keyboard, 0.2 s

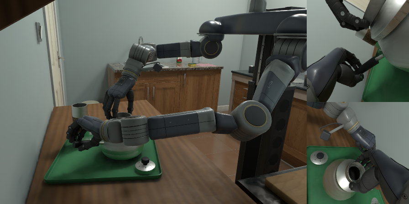R -104 276 739, 0 100 -1, -59 -1 -81, 60, tips 14 10 124, 23 85 125, 3 85 125, -13 77 122, -28 80 110. L -223 329 636, -65 74 14, 48 55 -69, 18, tips 14 -30 124, 21 -62 125, 3 -64 126, -12 -56 122, -28 -59 110. Base. Camera 422, 1 29 96, 100 -2 0

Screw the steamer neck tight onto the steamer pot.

R> r2 s1 q3 z5 thumb 0 -4 0 index 0 3 0 middle 0 3 0 ring 0 4 0 little 0 3 0 L> z4 thumb 0 1 0 index 0 -3 0 middle 0 -3 0 ring 0 -4 0 little 0 -4 0
